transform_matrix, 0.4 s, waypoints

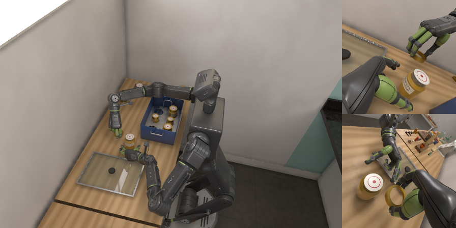R 535 11 122, 0 0 -100, -38 93 0, 51, tips 15 14 125, 24 80 125, 6 80 125, -10 43 56, -22 42 51. L 442 56 65, 32 -84 -44, -93 -36 0, 96, tips 15 9 124, 24 -102 125, 7 -103 125, -10 -40 66, -22 -39 60. Base. Camera 88 1067 1348, 9 -73 -68, -98 -20 9
right matrix: -0.926 -0.378 -0.002 0.535 -0.378 0.926 0.001 0.011 0.001 0.002 -1.000 0.122; gripper: 0.051; thumb: 0.015 0.014 0.125; index: 0.024 0.080 0.125; middle: 0.006 0.080 0.125; ring: -0.010 0.043 0.056; little: -0.022 0.042 0.051
left matrix: 0.158 -0.935 0.319 0.442 -0.415 -0.356 -0.838 0.056 0.896 0.000 -0.444 0.065; gripper: 0.096; thumb: 0.015 0.009 0.124; index: 0.024 -0.102 0.125; middle: 0.007 -0.103 0.125; ring: -0.010 -0.040 0.066; little: -0.022 -0.039 0.060
base: 0.000 0.000 0.000

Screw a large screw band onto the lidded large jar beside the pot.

right matrix: -0.629 -0.777 -0.003 0.500 -0.777 0.629 0.000 0.012 0.002 0.003 -1.000 0.135; gripper: 0.037; thumb: 0.017 0.045 0.117; index: 0.022 0.064 0.123; middle: 0.006 0.063 0.121
left matrix: 0.158 -0.935 0.319 0.442 -0.416 -0.356 -0.837 0.056 0.896 0.000 -0.445 0.066; index: 0.023 -0.102 0.126; middle: 0.006 -0.103 0.125; ring: -0.010 -0.040 0.067; little: -0.022 -0.040 0.059
